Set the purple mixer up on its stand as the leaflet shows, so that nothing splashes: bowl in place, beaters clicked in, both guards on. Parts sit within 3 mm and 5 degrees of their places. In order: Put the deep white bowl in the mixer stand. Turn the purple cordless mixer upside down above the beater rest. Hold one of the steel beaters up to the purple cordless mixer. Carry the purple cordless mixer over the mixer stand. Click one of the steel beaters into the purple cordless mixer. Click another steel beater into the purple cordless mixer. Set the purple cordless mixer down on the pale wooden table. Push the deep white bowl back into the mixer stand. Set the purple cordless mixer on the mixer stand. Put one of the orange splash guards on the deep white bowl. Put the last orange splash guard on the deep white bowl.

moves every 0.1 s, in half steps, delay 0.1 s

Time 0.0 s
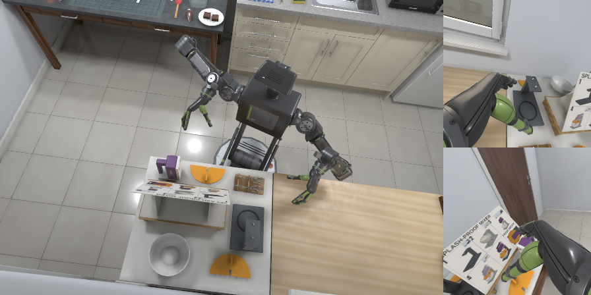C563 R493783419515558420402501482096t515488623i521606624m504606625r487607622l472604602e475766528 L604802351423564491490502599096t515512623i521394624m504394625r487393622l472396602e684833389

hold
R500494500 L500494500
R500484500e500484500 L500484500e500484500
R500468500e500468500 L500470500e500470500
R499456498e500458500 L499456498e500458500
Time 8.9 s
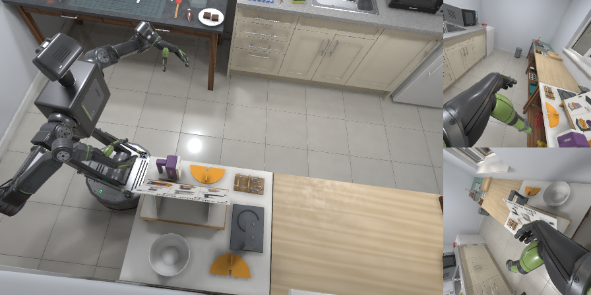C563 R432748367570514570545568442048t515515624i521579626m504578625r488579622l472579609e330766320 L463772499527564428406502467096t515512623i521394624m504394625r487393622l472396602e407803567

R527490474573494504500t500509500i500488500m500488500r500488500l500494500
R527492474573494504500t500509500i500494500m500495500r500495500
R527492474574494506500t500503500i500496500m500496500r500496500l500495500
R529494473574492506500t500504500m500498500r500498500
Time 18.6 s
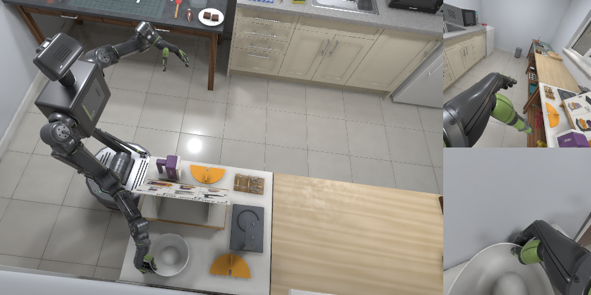C563 R448860271562566457435512425000t516541623i521553626m504551624r488548622l473550609e387834370 L463772499527564428406502467096t515512623i521394624m504394625r487393622l472396602e407803567

R498490501
R498484501500498500500
R491474499500494500500
R478468499500490500500
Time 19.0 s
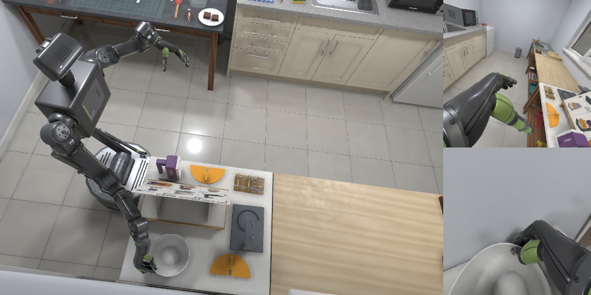C563 R448857271563566459437512423000t516541623i521553626m504551624r488548622l473549609e387835370 L463772499527564428406502467096t515512623i521394624m504394625r487393622l472396602e407803567

R459468498502482499500e461522493
R442472499502474499500
R429476502501468497500
R422478507501466497500
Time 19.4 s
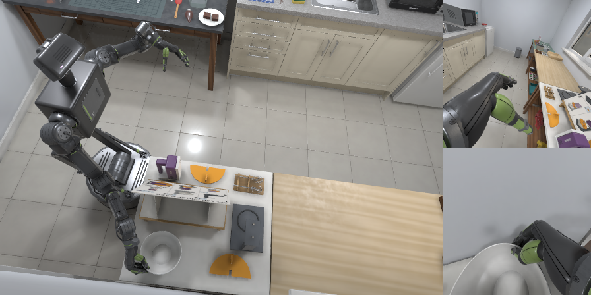C563 R437852271569566471451513414000t516541623i521553626m504551624r488548622l473549609e375840368 L463772499527564428406502467096t515512623i521394624m504394625r487393622l472396602e407803567

R415478511500468500500
R408478516500470500500
R406480523502474499500e402516492
R405480525502476499500e403512496
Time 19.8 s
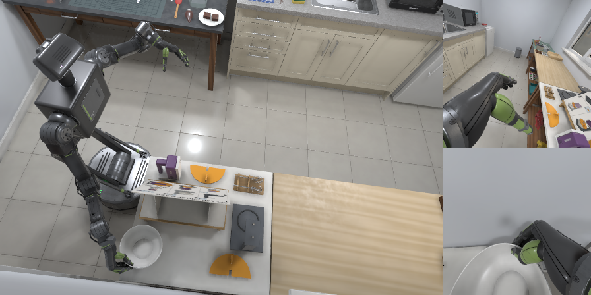C563 R418848275573567486471512405000t516541623i521553626m504551624r488548622l473549609e356845366 L463772499527564428406502467096t515512623i521394624m504394625r487393622l472396602e407803567

R404482530502478499500e410510504
R405484532502480499500e415506511
R406486533502482499500e417502517
R406488533502482499500
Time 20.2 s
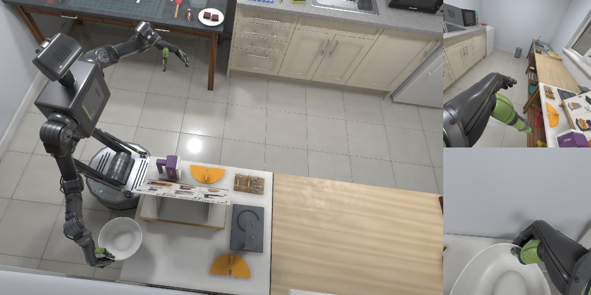C563 R398844282574567497485513402000t516541623i521553626m504551624r488548622l473549609e337847368 L463772499527564428406502467096t515512623i521394624m504394625r487393622l472396602e407803567

R405494536502482499500
R407496537501482497500
R408498539502482499500t505540475i497471484r501493496
R408502539502480499500
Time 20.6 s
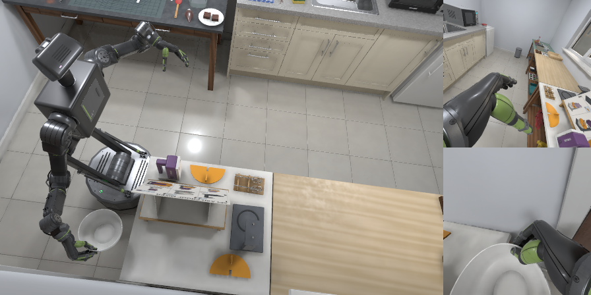C563 R378844290574567508498513401000t516541623i521553626m504551624r488548622l473549609e321846375 L463772499527564428406502467096t515512623i521394624m504394625r487393622l472396602e407803567

R413506537502478499500
R424508531502478499500
R446506521502482499500
R469504513502488499500
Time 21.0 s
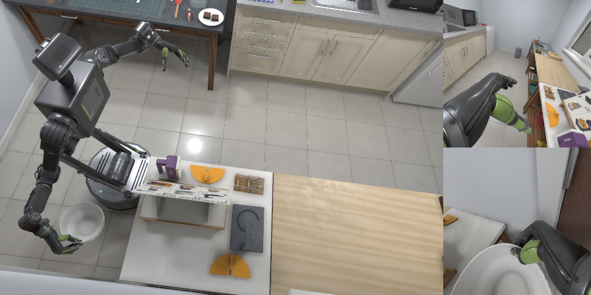C563 R361845298572566519513514402000t516541623i522553626m504551624r488548622l473549609e310843380 L463772499527564428406502467096t515512623i521394624m504394625r487393622l472396602e407803567

R487502507
hold
hold
hold
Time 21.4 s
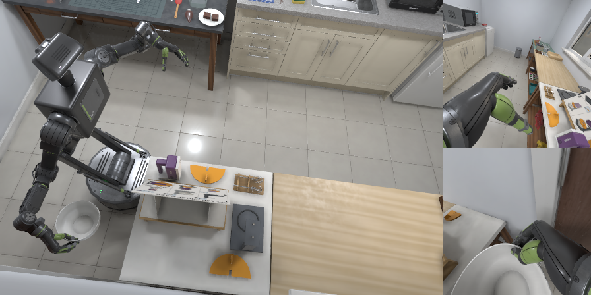C563 R360846298572566521516514402000t516541623i522553626m504551624r488548622l473549609e309842380 L463772499527564428406502467096t515512623i521394624m504394625r487393622l472396602e407803567

hold
hold
hold
R503500501
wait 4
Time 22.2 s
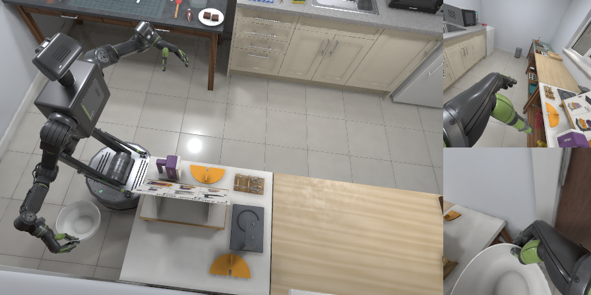C563 R360846299572566521516514402000t516541623i522553626m504551624r488548622l473549609e309842380 L463772499527564428406502467096t515512623i521394624m504394625r487393622l472396602e407803567

B501503498
Rt504540476 B503506496
B505509493
B507512491
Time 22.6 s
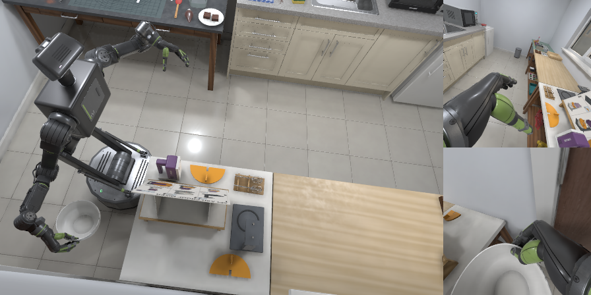C563 R359846300572566520515514402000t516541624i522552626m504551624r488548622l473549609e310842383 L464771499526564427405502468096t515512623i521394624m504394625r487393622l472396602e410803568

B508516489
B510519487
B512522484
B513524482
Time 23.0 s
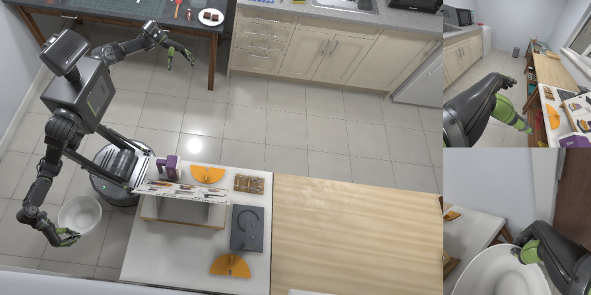C563 R359846307573566517511514402000t516540624i522552626m504551624r488548622l473549609e313842391 L472771501523564426404502471096t515512623i521394624m504394625r487393622l472396602e420803572

B514527480
B516530478
B518532476
B519535475
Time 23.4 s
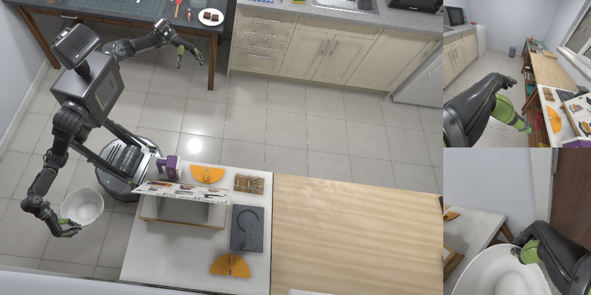C563 R359846317574566512504514401000t516540624i522552626m504551624r488548622l473549609e318842404 L484771504518564425403502478096t515512623i521394624m504394625r487393622l472396602e437803578

B521538473
B522541470
B524543468
B525545467
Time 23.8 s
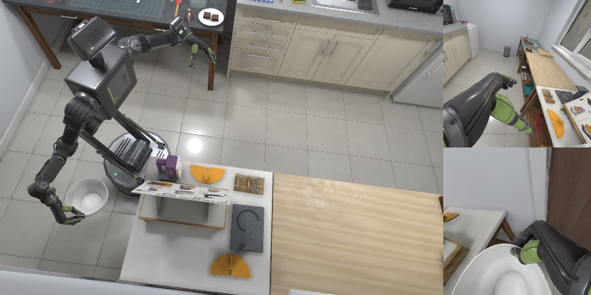C563 R360846331575566506496514401000t516540624i522552626m504551624r488548622l473549609e327842422 L501772506512564424401502486096t515512623i521394624m504394625r487393622l472396602e461803585

B526547465
B527549464
B529551462
B530553461
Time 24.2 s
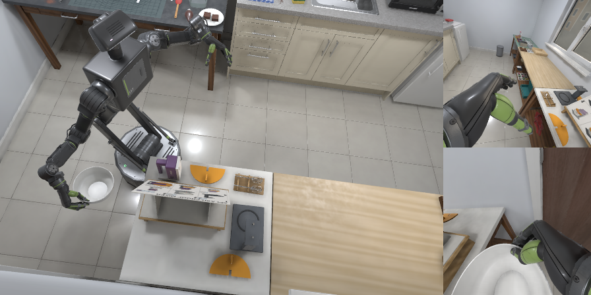C563 R363846348575566498485514402000t516540624i522552626m504551624r488548622l473549609e340842442 L522771507503564423400502497096t515512623i521394624m504394625r487393622l472396602e490803589

R504498499501500502500 B531555459
B532557458
Rt504540476i497471483 B533559457
B534560456
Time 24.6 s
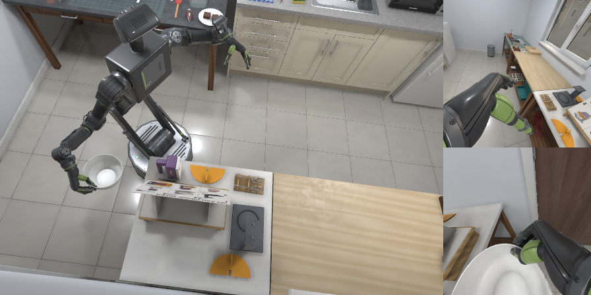C563 R369846368574566488472514405000t516540624i521552626m504551624r488548622l473549609e357842463 L546771505494564423401502510096t515512623i521394624m504394625r487393622l472396602e525803591

B535561455
R501498499 B536562454
B536563453
B537564452
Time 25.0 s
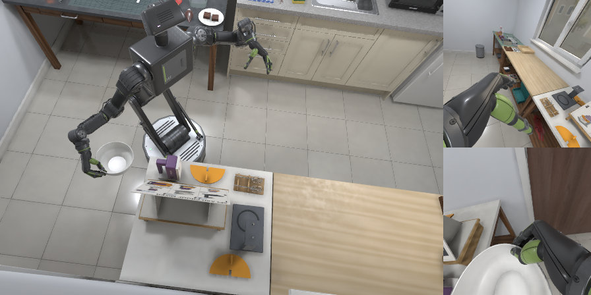C563 R378846388571566478460514410000t515540624i521552626m504551623r488548622l473549609e379842484 L573772500483564425403502524096t515512623i521394624m504394625r487393622l472396602e564803587

B537565452
B538566451
B538566451
B538566451
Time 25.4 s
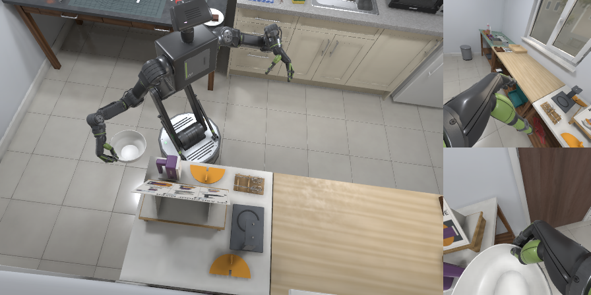C563 R390846408567566468447514416000t515540624i521552626m504551623r488548622l473549609e406842503 L600772490472564428407502538096t515512623i521394624m504394625r487393622l472396602e604803577

B538566451
B539567450
B539567450
B538567450
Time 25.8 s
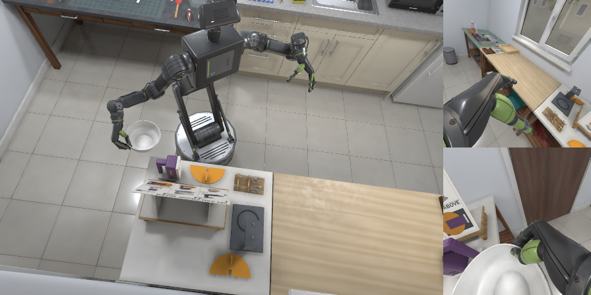C563 R406846426562566458435514425000t515540624i521552626m504551623r488548622l473549609e436842518 L625771475462564433414502551096t515512623i521394624m504394625r487393622l472396602e642803562

B538567451
B538566451
B538565452
B537565452
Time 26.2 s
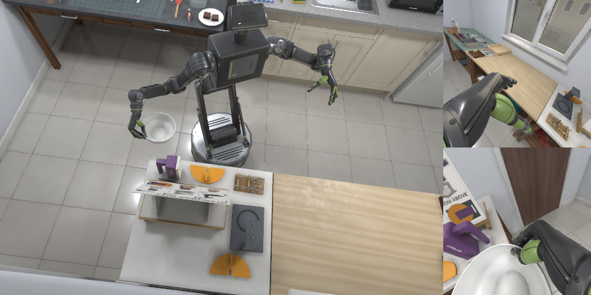C563 R424846442555566450425514436000t515540624i521552626m504551623r488548622l473549609e467842528 L648772458452564439422502563096t515512623i521394624m504394625r487393622l472396602e677803541

B536564453
B536563453
B535561454
B534560455
